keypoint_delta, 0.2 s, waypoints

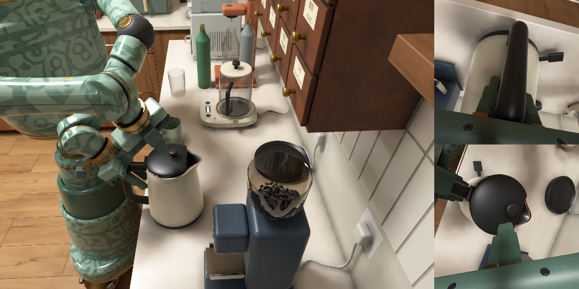R -129 486 521, 27 91 33, 70 -42 58, 0. L -202 635 551, 58 81 3, -5 0 100, 24. Camera 759, 0 68 74, 100 1 0

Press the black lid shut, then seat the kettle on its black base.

R518526501495503496502499501 L502500500503500476500500523
